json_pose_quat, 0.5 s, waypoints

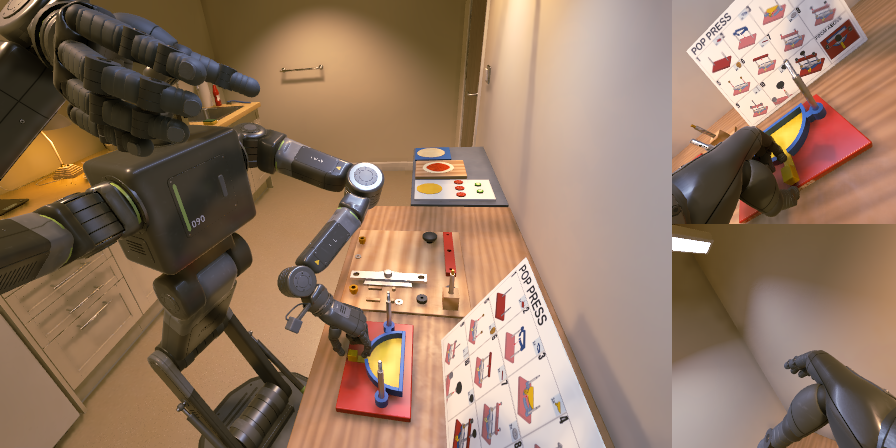R 492 -273 685, 85 35 -39, 45 -88 18, 96, tips 15 -12 123, 21 106 124, 4 106 125, -13 107 122, -28 104 102. L 395 15 41, 4 0 -100, -95 -31 -4, 23, tips 15 -20 124, 15 -73 125, 6 -43 74, -10 -41 64, -22 -40 58. Base. Camera 693 -460 716, -47 73 -50, 87 49 -10
{"right": {"position": [0.492, -0.273, 0.685], "rotation": [0.052, -0.798, -0.243, -0.549], "gripper": 0.096, "thumb": [0.015, -0.012, 0.123], "index": [0.021, 0.106, 0.124], "middle": [0.004, 0.106, 0.125], "ring": [-0.013, 0.107, 0.122], "little": [-0.028, 0.104, 0.102]}, "left": {"position": [0.395, 0.015, 0.041], "rotation": [0.012, -0.809, 0.587, -0.017], "gripper": 0.023, "thumb": [0.015, -0.020, 0.124], "index": [0.015, -0.073, 0.125], "middle": [0.006, -0.043, 0.074], "ring": [-0.010, -0.041, 0.064], "little": [-0.022, -0.040, 0.058]}, "base": [0.000, 0.000, 0.000]}

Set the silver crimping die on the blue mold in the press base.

{"right": {"rotation": [0.051, -0.798, -0.244, -0.549]}, "left": {"position": [0.394, 0.026, 0.109], "rotation": [-0.015, -0.776, 0.629, -0.044], "middle": [0.006, -0.043, 0.073], "ring": [-0.010, -0.040, 0.066], "little": [-0.021, -0.039, 0.059]}}
